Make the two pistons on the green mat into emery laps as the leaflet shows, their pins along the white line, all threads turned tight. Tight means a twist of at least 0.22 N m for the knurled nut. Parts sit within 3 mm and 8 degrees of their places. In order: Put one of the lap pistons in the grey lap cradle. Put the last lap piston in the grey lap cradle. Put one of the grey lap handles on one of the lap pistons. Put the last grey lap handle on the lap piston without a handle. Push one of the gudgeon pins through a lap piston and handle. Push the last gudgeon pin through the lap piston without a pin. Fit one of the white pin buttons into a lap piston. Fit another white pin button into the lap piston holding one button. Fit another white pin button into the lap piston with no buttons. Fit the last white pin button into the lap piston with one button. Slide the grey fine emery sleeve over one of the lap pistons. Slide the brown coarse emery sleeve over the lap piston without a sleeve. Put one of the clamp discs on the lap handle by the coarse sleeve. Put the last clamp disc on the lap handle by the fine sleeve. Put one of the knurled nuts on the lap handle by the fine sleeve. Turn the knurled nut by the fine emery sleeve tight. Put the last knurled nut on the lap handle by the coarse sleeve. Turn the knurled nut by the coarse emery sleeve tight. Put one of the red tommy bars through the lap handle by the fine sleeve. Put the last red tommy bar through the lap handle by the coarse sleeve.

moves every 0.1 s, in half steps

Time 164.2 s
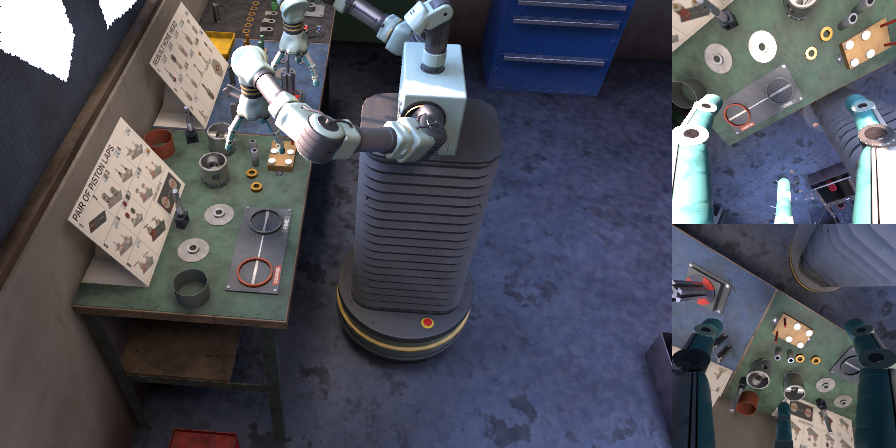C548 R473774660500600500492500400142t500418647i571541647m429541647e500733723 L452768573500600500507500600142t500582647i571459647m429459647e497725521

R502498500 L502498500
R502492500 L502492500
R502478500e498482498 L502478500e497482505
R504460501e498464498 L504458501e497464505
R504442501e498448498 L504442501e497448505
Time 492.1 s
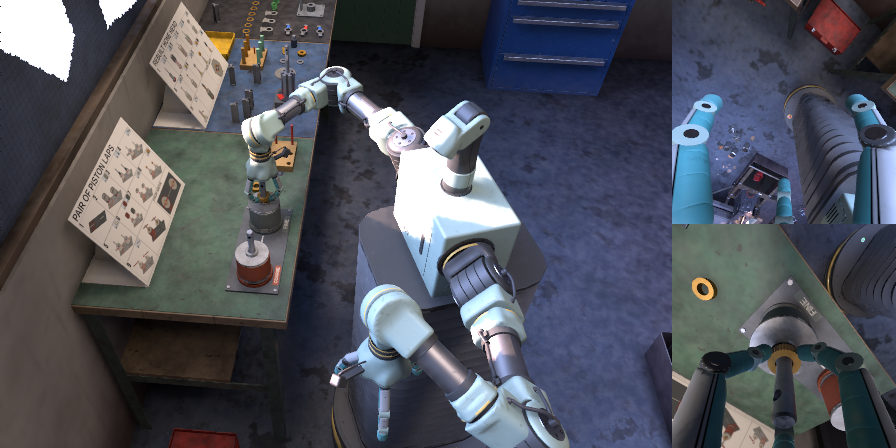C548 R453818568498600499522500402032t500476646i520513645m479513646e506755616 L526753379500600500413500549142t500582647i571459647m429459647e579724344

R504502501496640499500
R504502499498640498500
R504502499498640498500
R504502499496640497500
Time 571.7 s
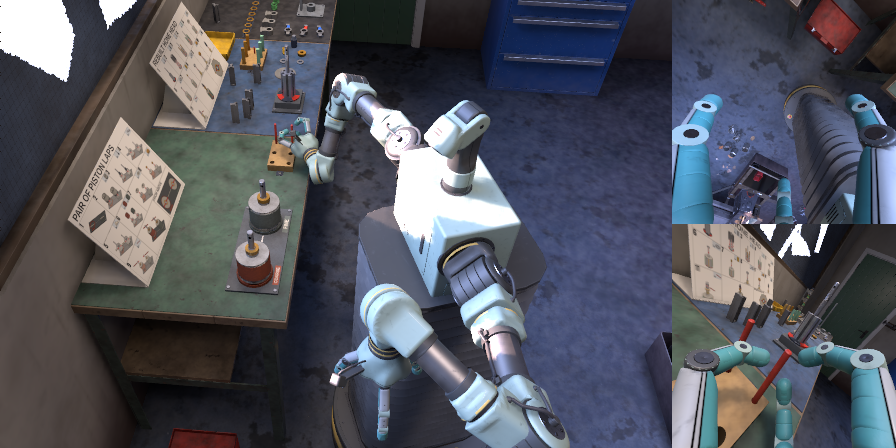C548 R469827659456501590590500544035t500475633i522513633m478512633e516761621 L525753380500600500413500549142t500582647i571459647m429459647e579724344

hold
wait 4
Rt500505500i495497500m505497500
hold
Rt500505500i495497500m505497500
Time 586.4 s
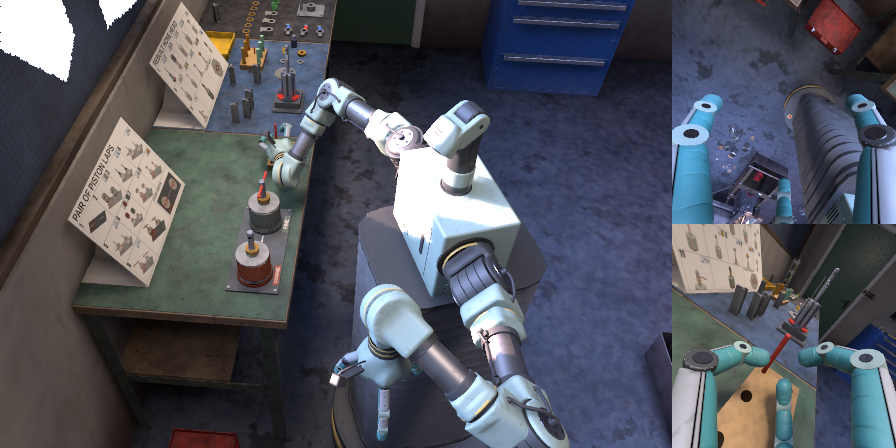C548 R458826648482514597598500518034t500474632i522513633m478512633e506763615 L525753379500600500413500549142t500582647i571459647m429459647e579723344

hold
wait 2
R501498515
R500500531500500498500
R496502548
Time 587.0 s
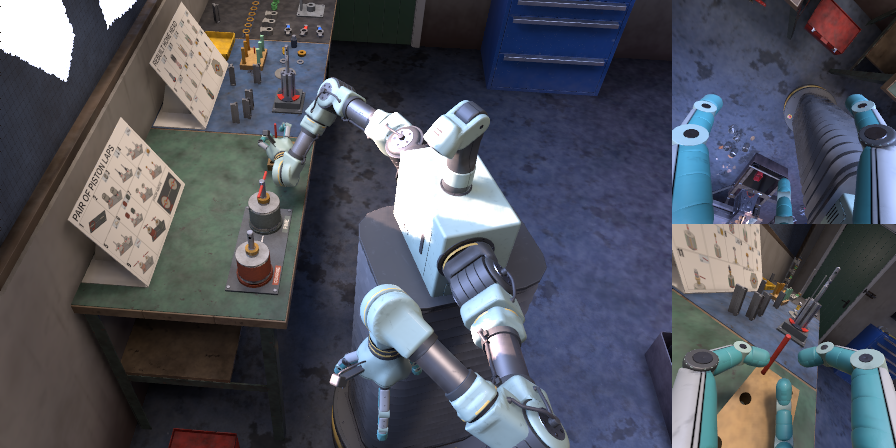C548 R457826650482514597598500518034t500474632i522513633m478512633e507763616 L525753379500600500413500549142t500582647i571459647m429459647e579723344

R494504556
R493502552
R496502540
R497500522
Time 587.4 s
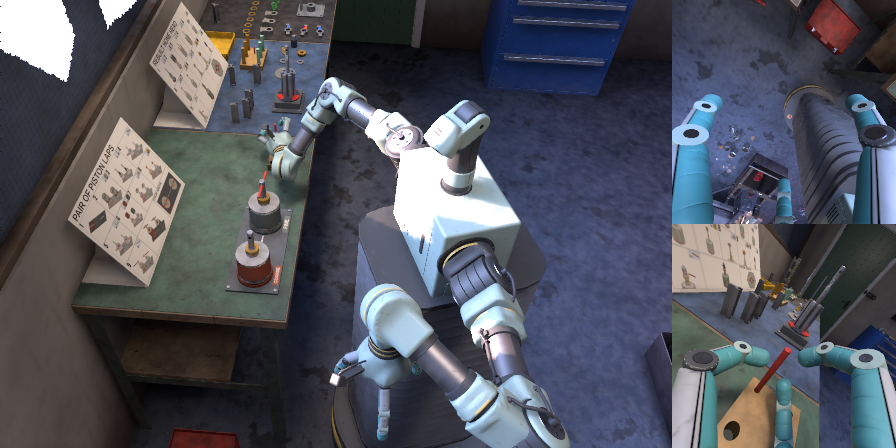C548 R456827659482514597598499518034t500474632i522513633m478512633e507763616 L525753380500600500413500549142t500582647i571459647m429459647e579723344

R500498510
hold
hold
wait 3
Rt500506500i496497500m504498500
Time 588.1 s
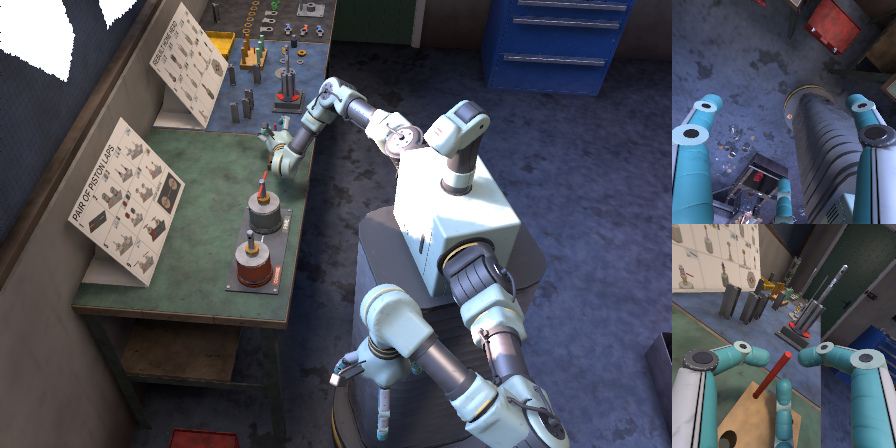C548 R456827660482514597598499518034t500474632i522513633m478512633e507763616 L525753379500600500413500549142t500582647i571459647m429459647e579723344

hold
Rt500505500i496498500m504498500
Rt500503500i495498500m504498500
Rt500503500i495498500m504497500
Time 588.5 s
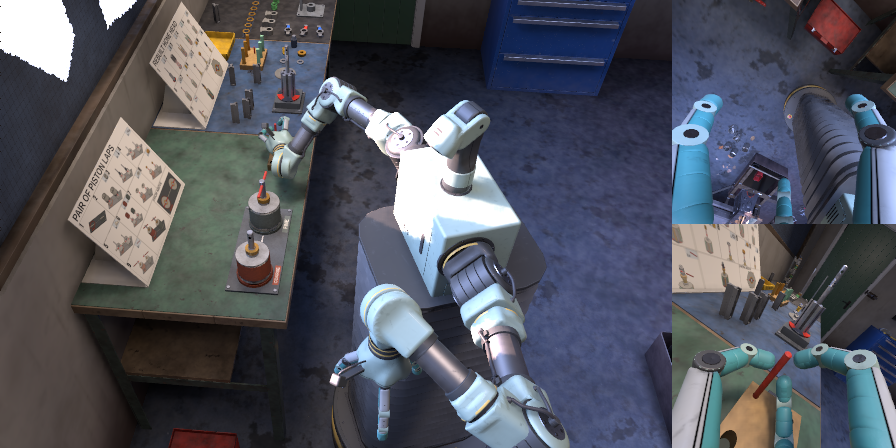C548 R456827660482514597598499518023t500481633i517510633m483510633e507763616 L525753379500600500413500549142t500582647i571459647m429459647e579723344

Rt500503500i495497500m504497500
Rt500504500i495497500m504497500
Rt500504500i495497500m504498500
Rt500504500i495497500m505498500
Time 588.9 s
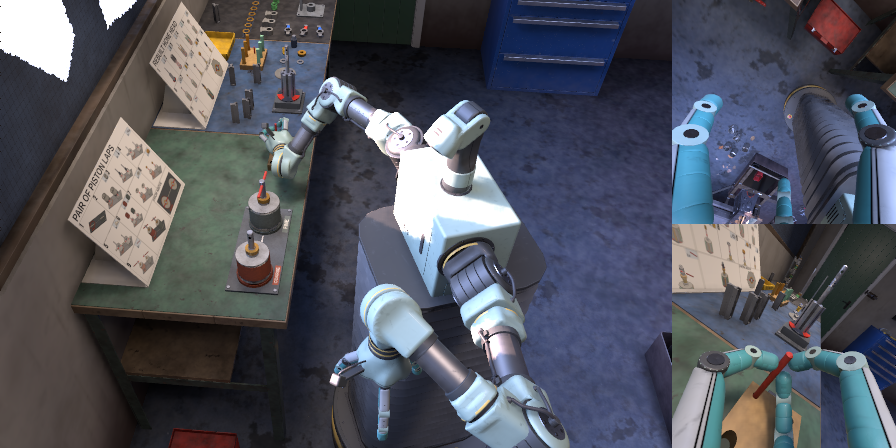C548 R456827660482514597598499518012t500485633i511507633m488507633e507763616 L525753379500600500413500549142t500582647i571459647m429459647e579723344

Rt500499500i495497500m505498500
Ri495496499m505497500
Ri494496498m499500499
Rt500506497i495497495m504497496
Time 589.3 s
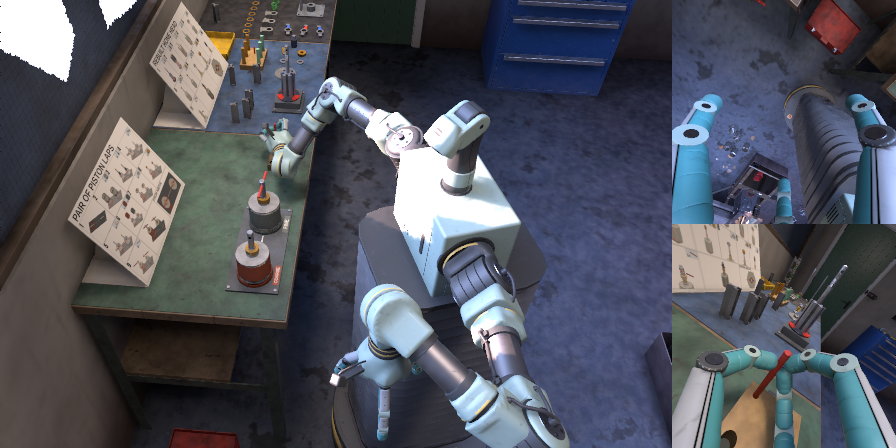C548 R456827660482514597598499518007t500483633i507504634m492505633e507763616 L525753379500600500413500549142t500582647i571459647m429459647e579723344

Rt500510495i492495492m508495493
Rt500512492i489492488m513493490
Rt500511493i489492490m511493491
Rm511493491
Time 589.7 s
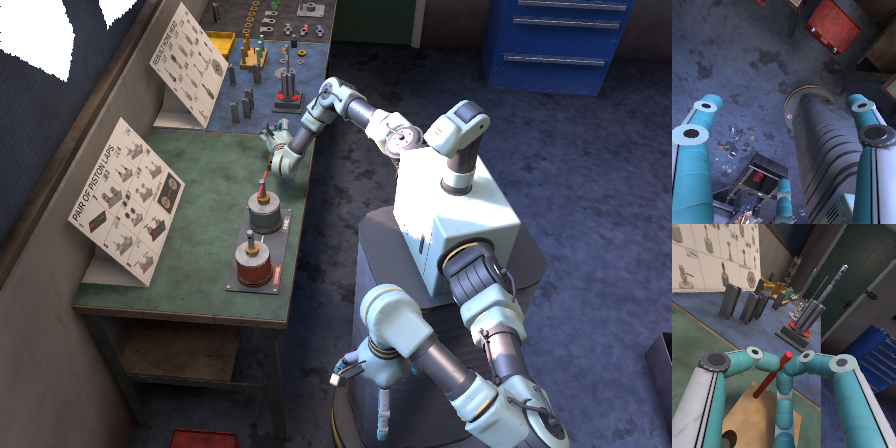C548 R456827660482514597598499518003t500486632i505504631m493505631e507763616 L525753379500600500413500549142t500582647i571459647m429459647e579723344

hold
hold
R502484498
R502466498
R502440498
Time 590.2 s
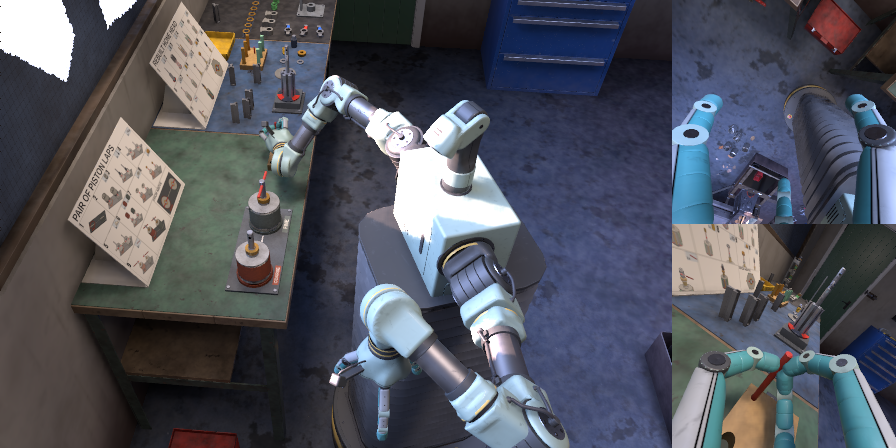C548 R456825660482514597598499518003t500486632i505504631m493505631e508762617 L525753380500600500413500549142t500582647i571459647m429459647e579723344

R500420490496500501500
R490414459485500501500
R477418422473500503500
R464432388455502501500
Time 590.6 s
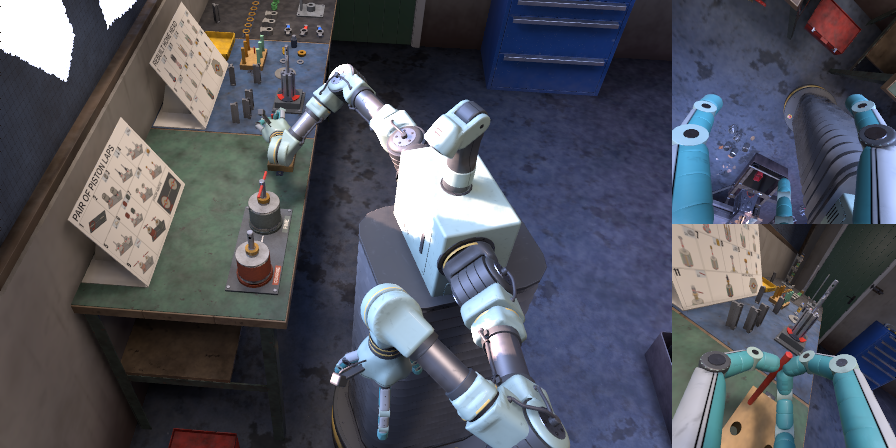C548 R454812652482524595598502518003t500486632i505504631m493505631e514756621 L526753380500600500413500549142t500582647i571459647m429459647e579723344

R457444373438502501500
R457456375424504501500
R461462384414506501500
R469466393411508498500
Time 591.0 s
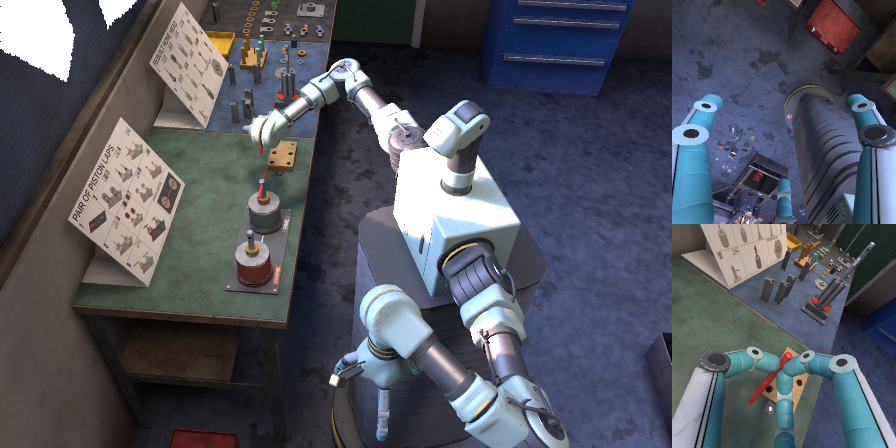C548 R447807632484561578599509513003t500486632i505504631m493505631e514751621 L525753379500600500413500549142t500582647i571459647m429459647e579723344

R474468401409510497500i490493491
R477470403409510497500
R480472402409512495500
R484470392409512493500
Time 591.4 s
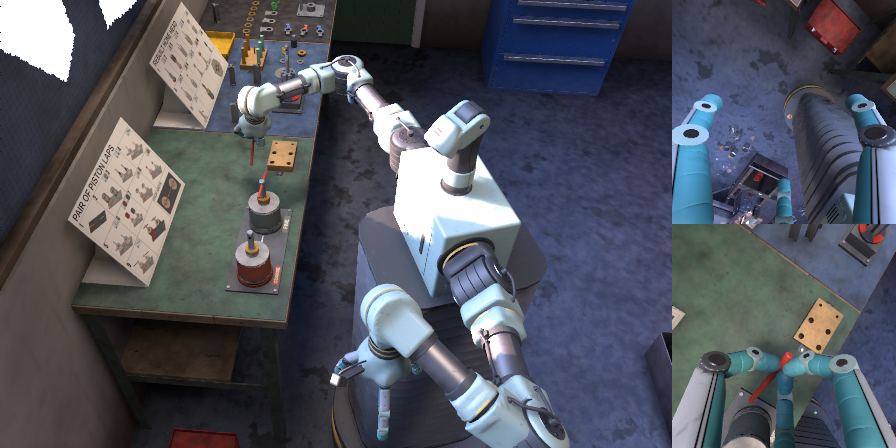C548 R443804617489589544599511503003t500487632i505505631m493505631e514748621 L526753379500600500413500549142t500582647i571459647m429459647e579723344

R488468383412514492500
R497466369420512492500
R505466358430512492500
R517466350448508493500e480488490 Le498502500
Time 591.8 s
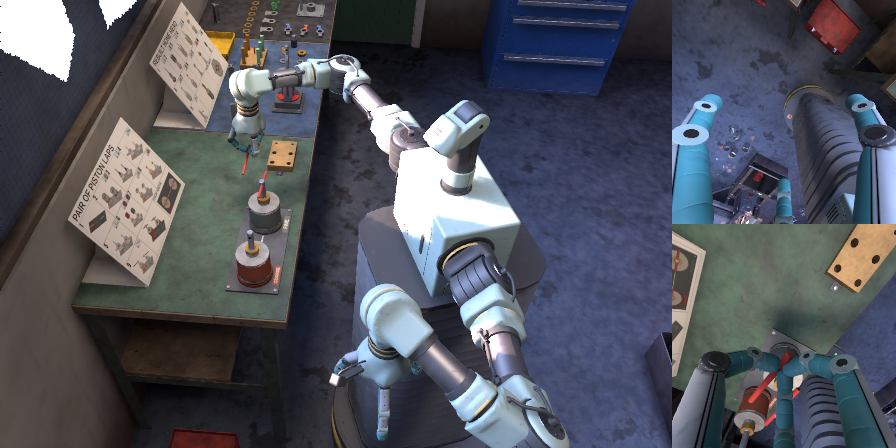C548 R442799592496600495600504491003t500487632i505505631m493505631e511747620 L525753380500600500413500549142t500582647i571459647m429459647e579723344

R525466348462506494500
R536468346
R542472347
R545488350
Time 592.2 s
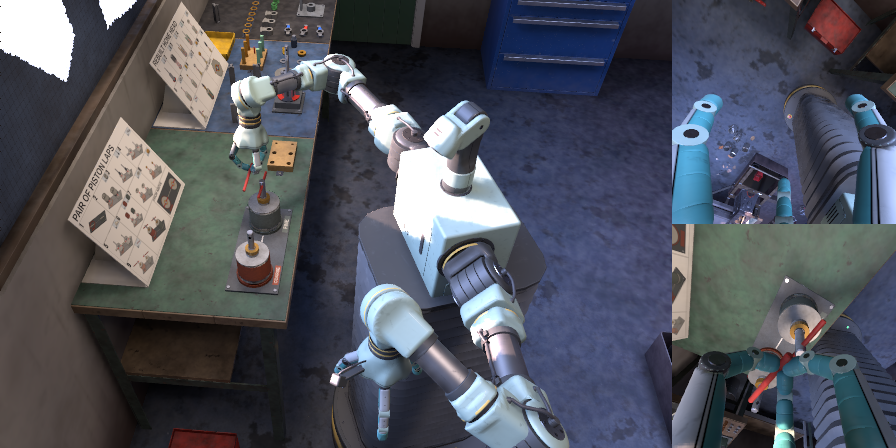C548 R447794566497599484599501489003t500487632i505505631m493505631e507745617 L526753379500600500413500549142t500582647i571459647m429459647e579724344

R544510356
R537546381
R529572412
R519576449
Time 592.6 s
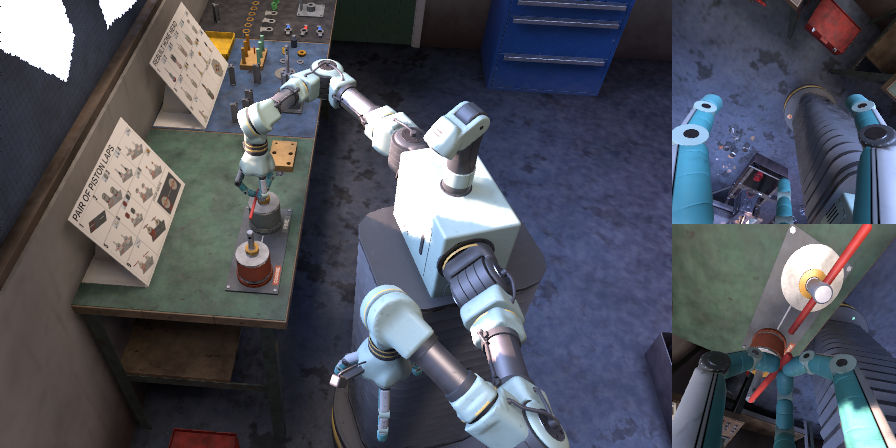C548 R453802547498599484599501489003t500487632i505505631m493505631e499746612 L525753379500600500413500549142t500582647i571459647m429459647e579724344

R512562474
R506536491498500500500
hold
hold
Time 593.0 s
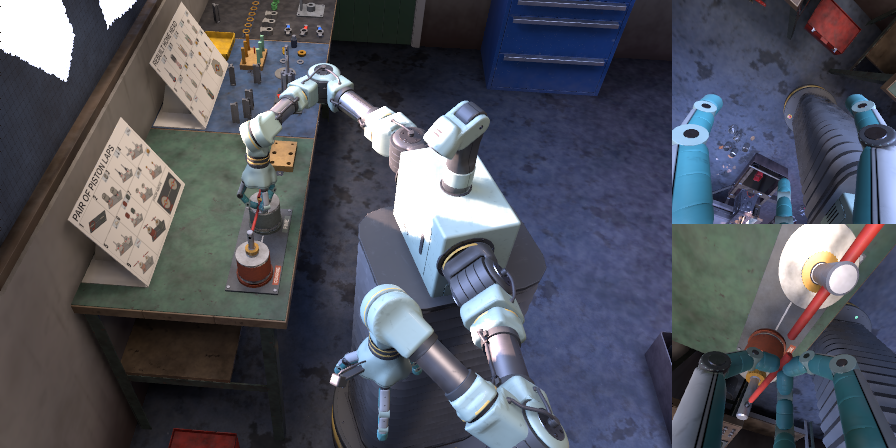C548 R454808545498599483599500489003t500487632i505505631m493505631e497749611 L526753379500600500413500549142t500582647i571459647m429459647e579724344

hold
R502498500i490493492
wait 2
R501500496496500501500
R498500489491500502500
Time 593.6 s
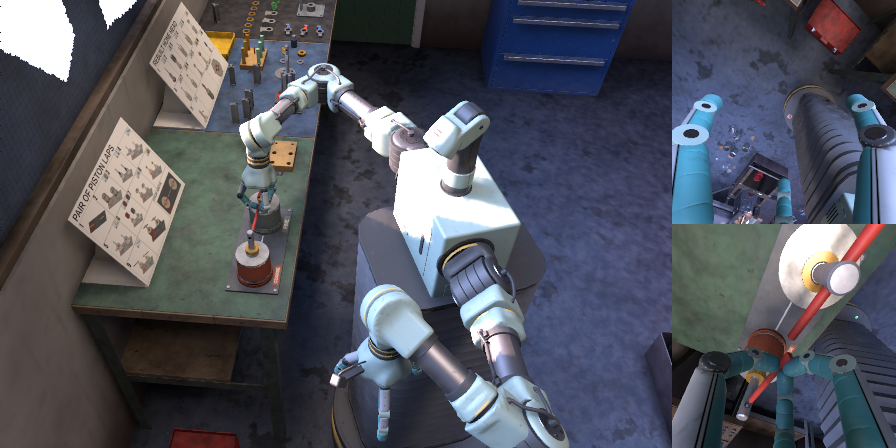C548 R453809545498598483599500489003t500487632i505505632m494505631e497749611 L525753379500600500413500549142t500582647i571459647m429459647e579724344

hold
hold
hold
hold
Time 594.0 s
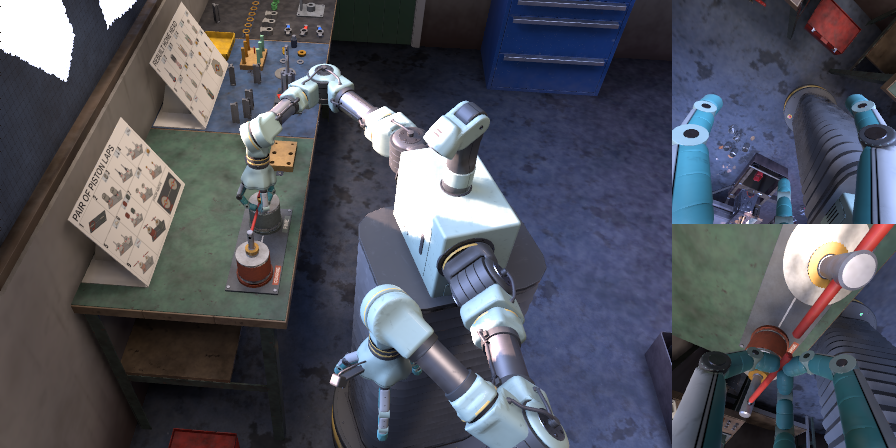C548 R453809544497598480599501489003t500487632i505505632m494505631e498749611 L526753379500600500413500549142t500582647i571459647m429459647e579724344

hold
hold
hold
R504496501498502500500
R504496499
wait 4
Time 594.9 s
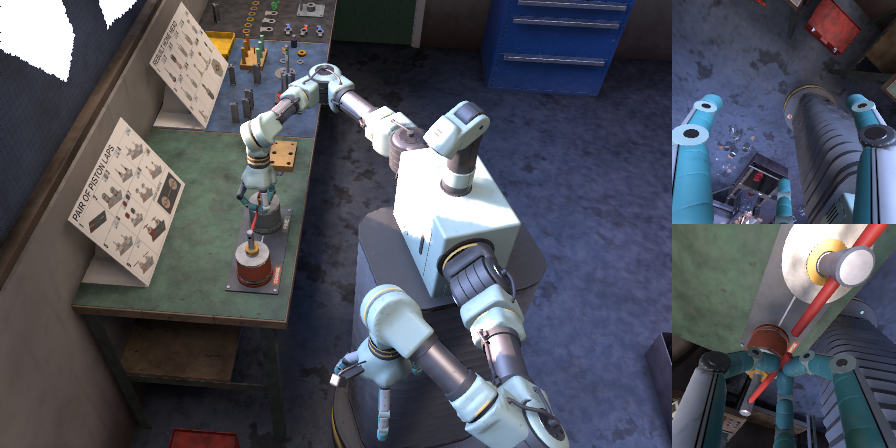C548 R453809543497598479599500488003t500487632i505505632m494505631e498749612 L526753379500600500413500549142t500582647i571459647m429459647e579724344

hold
hold
hold
R502498502
R502498502502500500500
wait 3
Rt500510493i490494493
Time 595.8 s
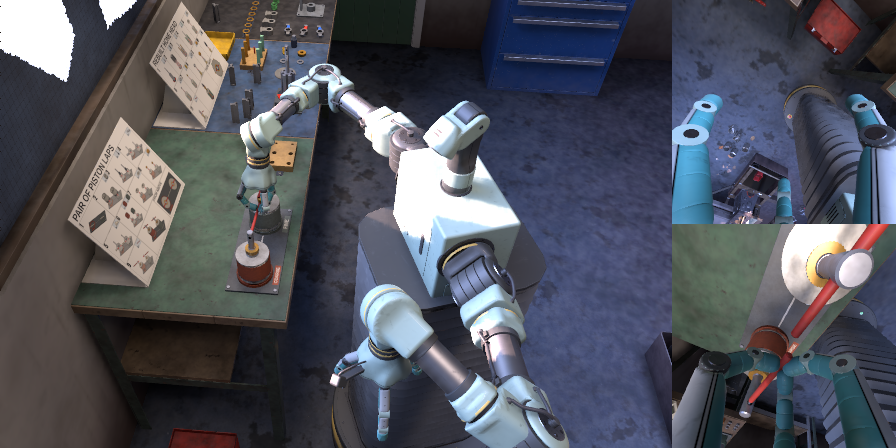C548 R453809544497598480599500488003t500487632i505505632m494505631e498749612 L525753379500600500413500549142t500582647i571459647m429459647e579724344

hold
hold
hold
R500496498
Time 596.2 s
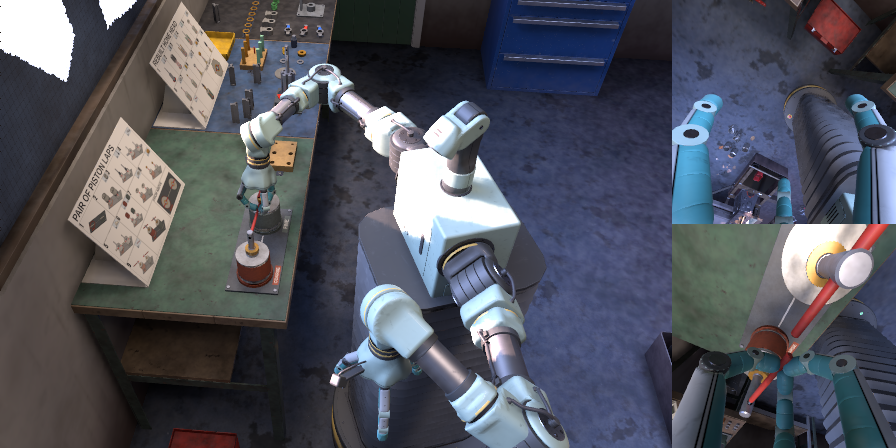C548 R453809544497598480599500488003t500487632i505505632m493505631e498749612 L526753379500600500413500549142t500582647i571459647m429459647e579724344

R501496494
R500496490
R500496488
R500496490
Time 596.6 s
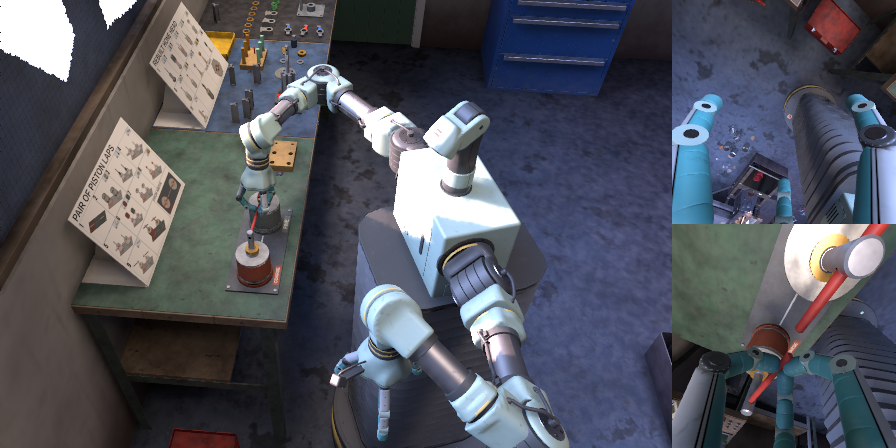C548 R453809542497598480599500488003t500487632i505505632m493505631e497749611 L525753379500600500413500549142t500582647i571459647m429459647e579724344

R502498492
hold
hold
hold
R500496482
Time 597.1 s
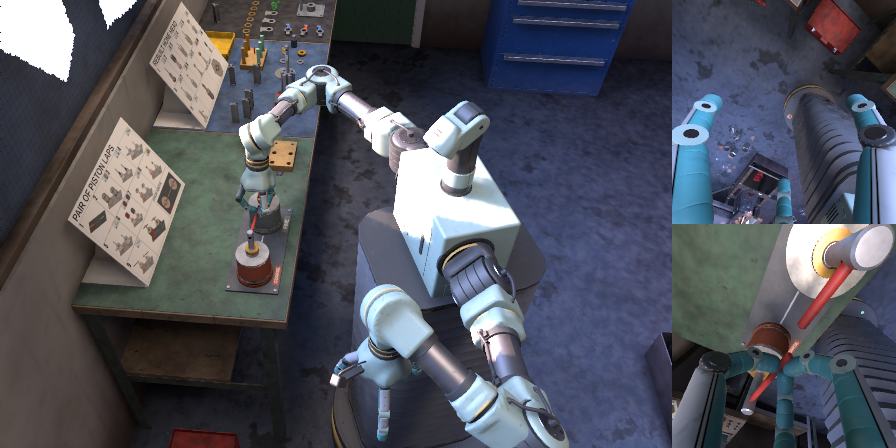C548 R453809541497598480599500488003t500487632i505505632m493505631e496750610 L526753379500600500413500549142t500582647i571459647m429459647e579724344

R498496463
R494496442e453492462
R494498431e448492454
R495498436e454494458
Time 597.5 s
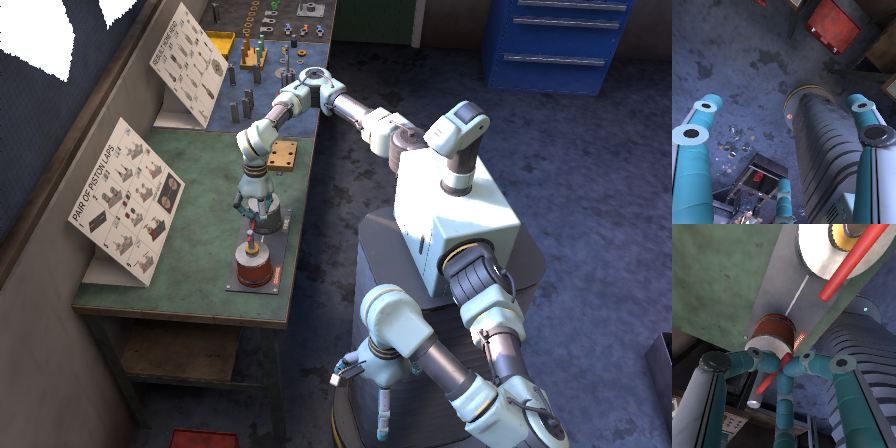C548 R452809535497598479599500488003t500487632i505505632m493505631e490749605 L526753379500600500413500549142t500582647i571459647m429459647e579724344

R498496451
R500496471
hold
hold
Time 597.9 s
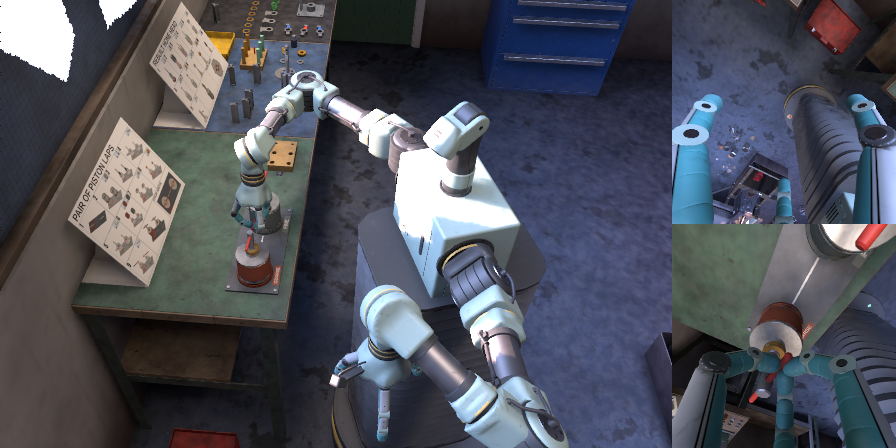C548 R451809527497598480599500488003t500487632i505505632m493505631e486748601 L525753379500600500413500549142t500582647i571459647m429459647e579724344

hold
hold
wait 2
Rt500505497i494497496m506496496
Rt500501500i499500500m501500500
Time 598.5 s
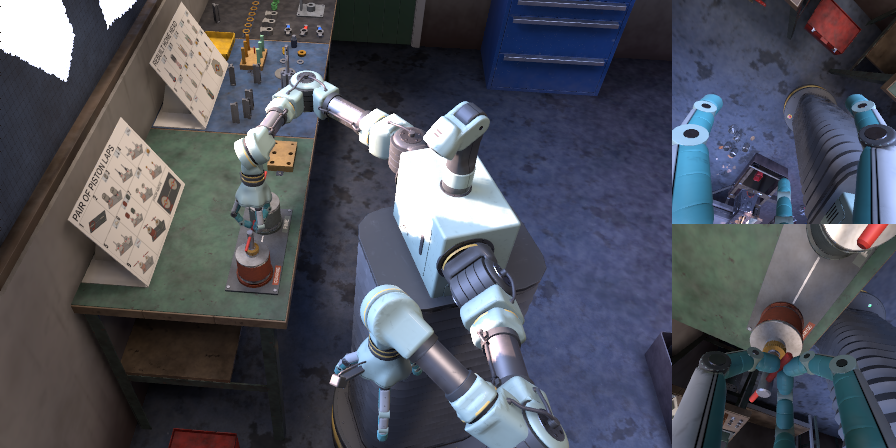C548 R451809527497598480599500488003t500487632i505505632m493505632e486748601 L526753379500600500413500549142t500582647i571459647m429459647e579724344

Rt500498500i501501500m499501500
Rt500497499i502501499m498501499
Rt500496499i503501499m497502499
Rt500492501i510505500m492504500
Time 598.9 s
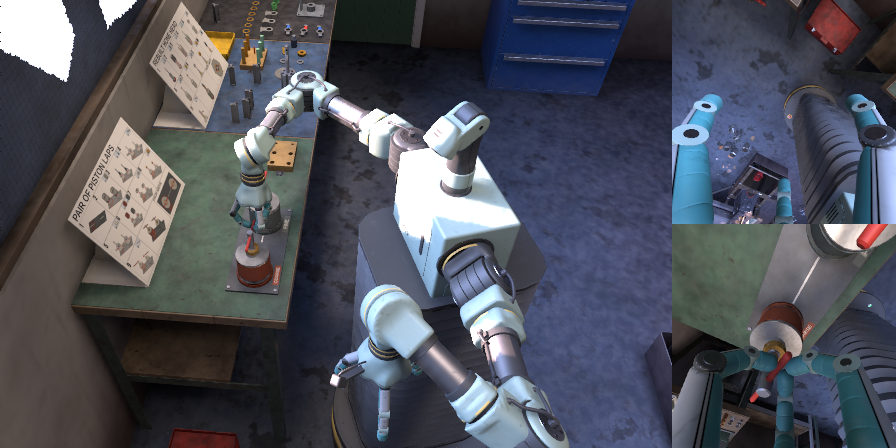C548 R451808527497598480599500488009t500483632i507507632m491507631e486748601 L526753379500600500413500549142t500582647i571459647m429459647e579724344

Rt500490501i514506501m488506501
Rt500494500
Rt500498500m493503501
Ri503501500
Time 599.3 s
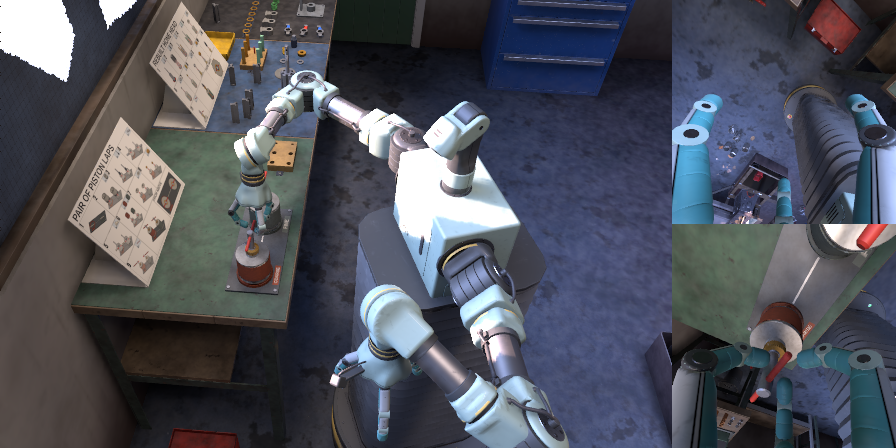C548 R451808527497598480599500488033t500475633i520513633m479512632e486748601 L526753379500600500413500549142t500582647i571459647m429459647e579724344

hold
R502498500
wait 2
R502482500t500493501i507504501m493504501
R506464501t500489505i512506507m489506507
R528440504t500490506
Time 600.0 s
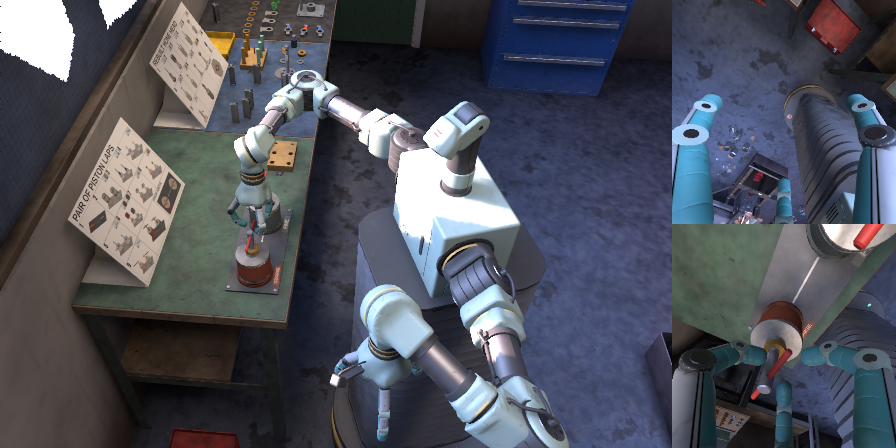C548 R451806527497598479599500488046t500469635i527516635m473516635e486748601 L525753379500600500413500549142t500582647i571459647m429459647e579724344

R558426508t500494504m494503505
R592426511
R612434513
R603452513
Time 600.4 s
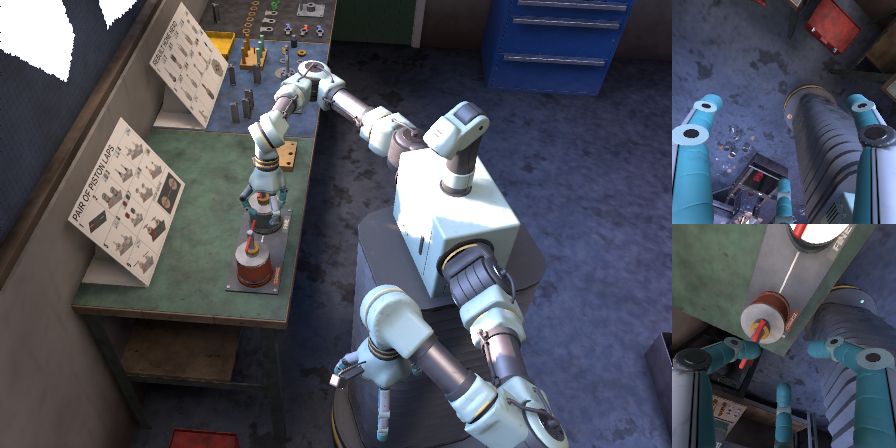C548 R463795528497598479599501488059t500463639i533519640m467519640e491742606 L526753379500600500413500549142t500582647i571459647m429459647e579724344

R580466510
R548482506
Rt500499501
hold
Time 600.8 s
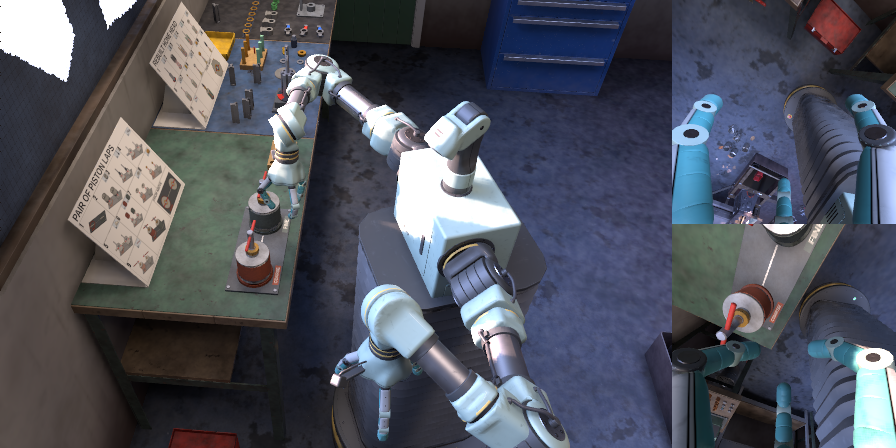C548 R473791529496598479599501488059t500463639i533519640m467519640e494740609 L526753379500600500413500549142t500582647i571459647m429459647e579724344

hold
hold
hold
hold
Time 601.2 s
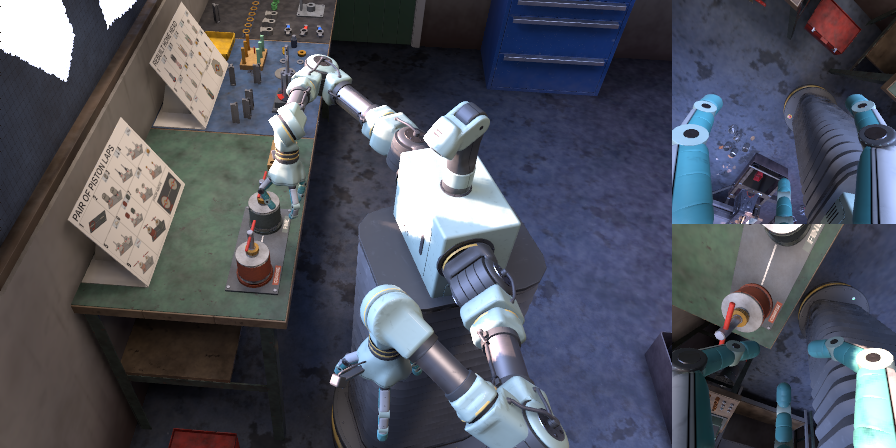C548 R474791529497598480599501488059t500462640i533519640m467519640e494740609 L526753379500600500413500549142t500582647i571459647m429459647e579724344

R502496500
hold
hold
hold
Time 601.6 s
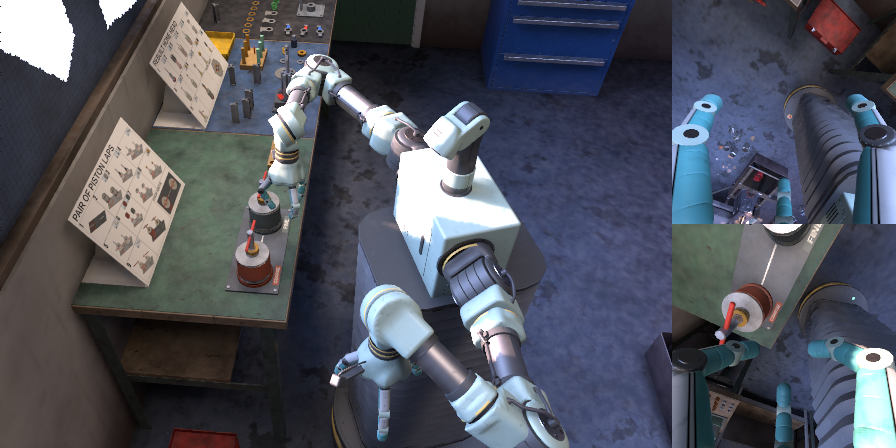C548 R474791529497598480599500488059t500462640i533519640m467519640e494740609 L525753379500600500413500549142t500582647i571459647m429459647e579724344

hold
hold
hold
hold
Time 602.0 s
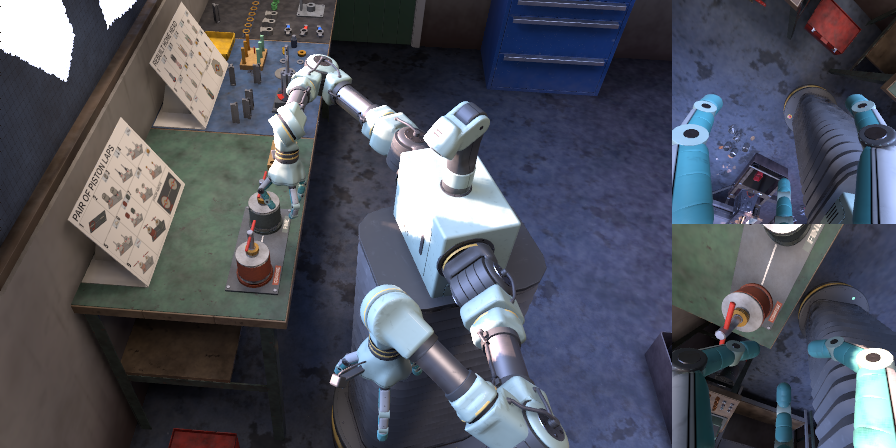C548 R474791529497598480599500488059t500462640i533519640m467519640e494740609 L526753379500600500413500549142t500582647i571459647m429459647e579724344

done
